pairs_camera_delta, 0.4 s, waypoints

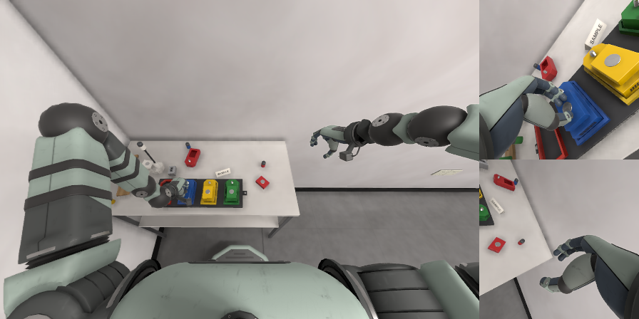R 269 -35 535, 0 56 83, -42 -76 50, 43, tips 13 11 104, 20 67 106, 6 67 105, -8 34 55. L -251 144 729, 0 56 83, 0 83 -56, 18, tips 12 -24 103, 19 -55 105, 5 -55 105, -8 -34 55. Base. Head 0 56. Camera 1556, 0 -56 -83

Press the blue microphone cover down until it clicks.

R: position x=-2 y=-4 z=+3 rotation rx=-0.3 ry=+0.1 rz=-0.1 grip=+1 thumb thumb_x=+0 thumb_y=+0 thumb_z=+0 index index_x=+0 index_y=+0 index_z=+0 middle middle_x=+0 middle_y=+0 middle_z=+0 ring ring_x=+0 ring_y=+0 ring_z=+0 | L: position x=-1 y=-3 z=+6 rotation rx=+0.6 ry=+0.0 rz=+0.0 grip=-18 thumb thumb_x=+3 thumb_y=-22 thumb_z=-7 index index_x=-1 index_y=+11 index_z=-3 middle middle_x=-1 middle_y=+10 middle_z=-4 ring ring_x=+0 ring_y=+0 ring_z=-4 | base forward=+0 left=+0 turn_left=+0.0
